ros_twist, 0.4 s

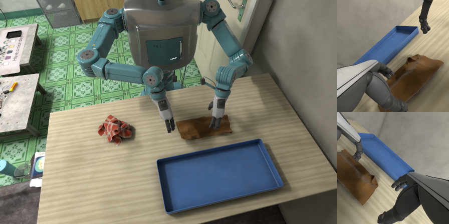R 604 -46 100, -11 8 -99, 99 13 -9, 78, tips 15 0 124, 21 93 125, 4 94 126. L 599 156 64, -19 -10 -98, -98 11 17, 78, tips 15 0 124, 21 -93 126, 4 -93 125. Base. Camera 1062 -99 877, -54 6 -84, 15 99 -2

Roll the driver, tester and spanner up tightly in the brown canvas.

right_twist: {linear: {x: -0.028, y: 0.141, z: -0.056}, angular: {x: 0.10, y: 0.65, z: -0.05}}
right_gripper: {position: 0.078}
right_thumb: {thumb_x: 0.000, thumb_y: 0.000, thumb_z: 0.000}
right_index: {index_x: 0.000, index_y: 0.000, index_z: 0.000}
right_middle: {middle_x: 0.000, middle_y: 0.000, middle_z: 0.000}
left_twist: {linear: {x: 0.007, y: 0.037, z: -0.003}, angular: {x: -0.28, y: 0.47, z: -0.27}}
left_gripper: {position: 0.078}
left_thumb: {thumb_x: 0.000, thumb_y: 0.000, thumb_z: 0.000}
left_index: {index_x: 0.000, index_y: 0.000, index_z: 0.000}
left_middle: {middle_x: 0.000, middle_y: 0.000, middle_z: 0.000}
cmd_vel: {linear: {x: 0.000, y: 0.000}, angular: {z: 0.000}}
